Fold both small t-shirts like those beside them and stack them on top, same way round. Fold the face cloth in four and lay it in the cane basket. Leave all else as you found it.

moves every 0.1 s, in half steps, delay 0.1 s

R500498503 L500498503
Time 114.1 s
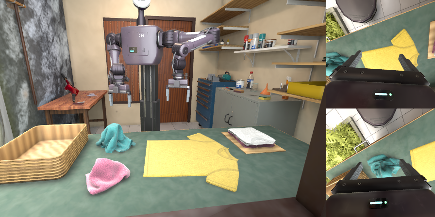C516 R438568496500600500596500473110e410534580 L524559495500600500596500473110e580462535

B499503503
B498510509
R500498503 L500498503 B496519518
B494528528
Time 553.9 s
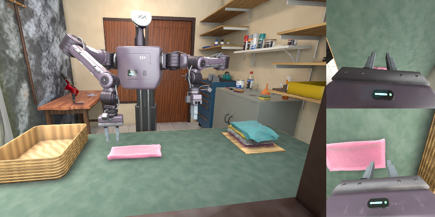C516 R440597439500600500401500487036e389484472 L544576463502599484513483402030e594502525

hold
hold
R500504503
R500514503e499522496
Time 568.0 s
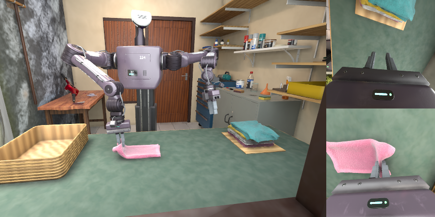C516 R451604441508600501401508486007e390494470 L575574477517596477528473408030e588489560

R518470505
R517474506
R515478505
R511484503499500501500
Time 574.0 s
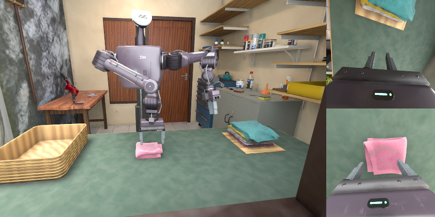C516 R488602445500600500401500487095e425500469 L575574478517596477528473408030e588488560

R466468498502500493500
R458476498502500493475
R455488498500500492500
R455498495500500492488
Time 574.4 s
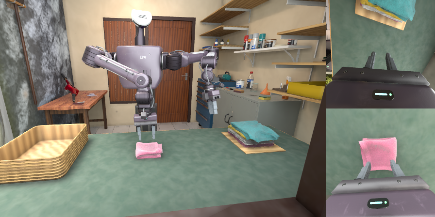C516 R478597444507600501401507487049e412496467 L575574477517596477528473408030e588488560

R458506495502500493500
R463510498502500493496
R475508499500500494500
R482506501500500497500
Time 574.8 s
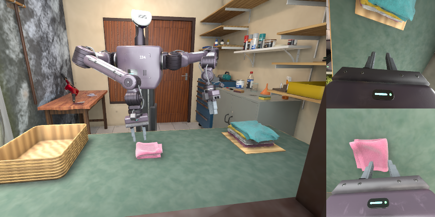C516 R472599443511599501402511487042e402497467 L575574477517596477528473408030e588488560

R491504502
hold
hold
hold
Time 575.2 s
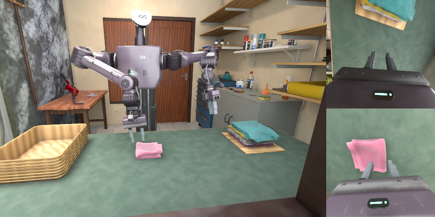C516 R471599443512599501402512487042e401497468 L575574477517596477528473408030e588488560

R497504503
R497510503
R499518501
R499526501501500499500
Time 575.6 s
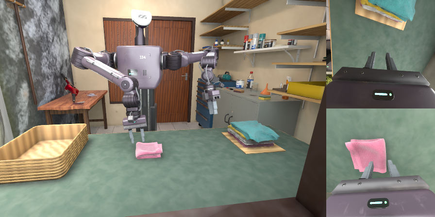C516 R471602443512599502402512487042e402499467 L575574477517596477528473408030e588488560

R499532501
R499534501
R499532501
R498528504
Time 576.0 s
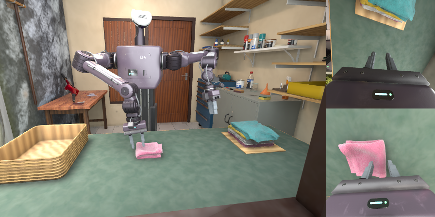C516 R471609443512599503402512487042e403504467 L575574477517596477528473408030e588488560

R500520503
R499514501499500499500
hold
hold
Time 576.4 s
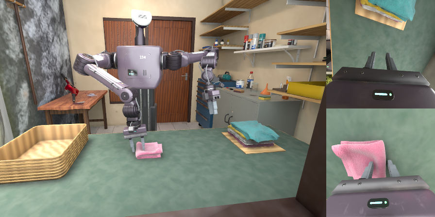C516 R471613443513599502402513487042e403506468 L575574477517596477528473408030e588488560

hold
R499500501
R499502501
hold
R499502501
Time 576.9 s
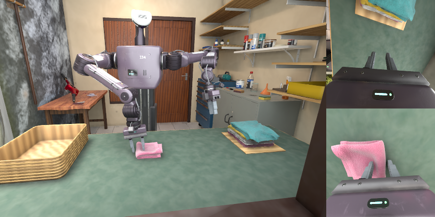C516 R471613443513599502402513487042e403506468 L575574477517596477528473408030e588488560

hold
hold
R499502501
hold
R500502503
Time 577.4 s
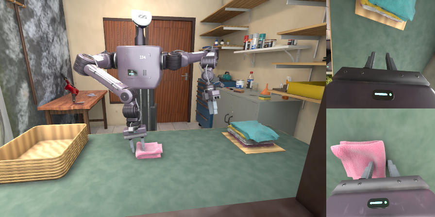C516 R471614443513599502402513487042e404506468 L575574478517596477528473408030e588488560

hold
R499502501
R499504501
hold
hold
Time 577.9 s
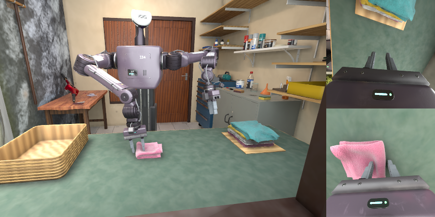C516 R471614443513599502402513486042e404506468 L575574478517596477528473408030e588488560

R500502503500500500494
R503502503
R506504503500500500488
R506502503
R503502503499500501493
R504504504
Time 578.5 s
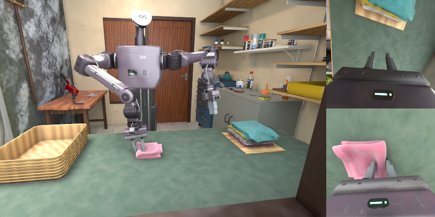C516 R473614443513599502402514486024e405507468 L575574478517596477528473408030e588488560

R503506503500502503494
R506504503
R504504504500500500493
R506504503
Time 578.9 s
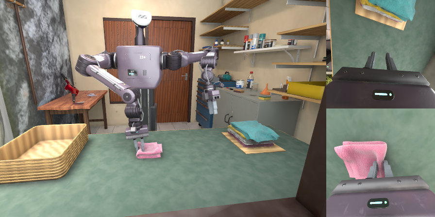C516 R474614443512599502402513487014e406507468 L575574478517596477528473408030e588488560

R505504506500500500493
R507504505
R508506506501500499495
R508504509501500499495
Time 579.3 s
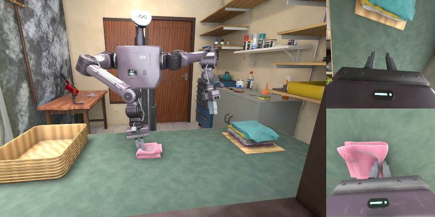C516 R475613443513599501402513487010e407507468 L575574477517596477528473408030e588488560

R507504507500498500495
hold
R503504506501500499500
hold
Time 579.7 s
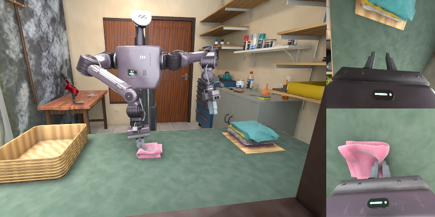C516 R475613443512599501402512486009e407507468 L575574477517596477528473408030e588488560

hold
hold
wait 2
R505498506
R505488506
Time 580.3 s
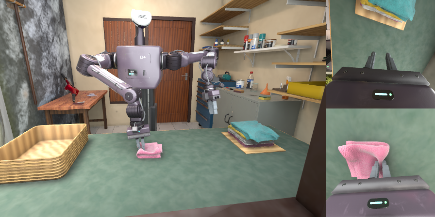C516 R476613443513599502402513487009e407507468 L575574478517596477528473408030e588488560

R505478506
R506470503
R506460503500500497500
R503454503
